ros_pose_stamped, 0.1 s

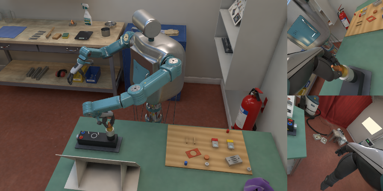R 472 -314 249, 0 0 -100, 100 0 0, 96, tips 15 -12 123, 21 106 124, 4 106 125. L 475 174 197, -1 1 -100, 98 21 -1, 17, tips 15 -30 124, 24 -61 126, 6 -62 125. Base. Camera 866 1157 1283, -43 -64 -64, -83 56 -1
right_pose: {position: {x: 0.4717, y: -0.3145, z: 0.2493}, orientation: {x: 0.707, y: 0.707, z: 0.000, w: 0.000}}
right_gripper: {position: 0.0960}
right_thumb: {thumb_x: 0.0150, thumb_y: -0.0120, thumb_z: 0.1231}
right_index: {index_x: 0.0212, index_y: 0.1056, index_z: 0.1243}
right_middle: {middle_x: 0.0040, middle_y: 0.1063, middle_z: 0.1253}
left_pose: {position: {x: 0.4755, y: 0.1739, z: 0.1966}, orientation: {x: -0.627, y: -0.779, z: 0.000, w: 0.004}}
left_gripper: {position: 0.0166}
left_thumb: {thumb_x: 0.0148, thumb_y: -0.0300, thumb_z: 0.1243}
left_index: {index_x: 0.0244, index_y: -0.0608, index_z: 0.1257}
left_middle: {middle_x: 0.0059, middle_y: -0.0624, middle_z: 0.1253}
base: {forward: 0.0000, left: 0.0000, turn_left: 0.000}

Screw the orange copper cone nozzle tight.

right_pose: {position: {x: 0.4717, y: -0.3148, z: 0.2492}, orientation: {x: 0.707, y: 0.707, z: 0.000, w: 0.000}}
left_pose: {position: {x: 0.4755, y: 0.1719, z: 0.1971}, orientation: {x: -0.594, y: -0.805, z: 0.000, w: 0.004}}
left_gripper: {position: 0.0178}
left_thumb: {thumb_x: 0.0148, thumb_y: -0.0290, thumb_z: 0.1243}
left_index: {index_x: 0.0245, index_y: -0.0618, index_z: 0.1257}
left_middle: {middle_x: 0.0059, middle_y: -0.0635, middle_z: 0.1254}
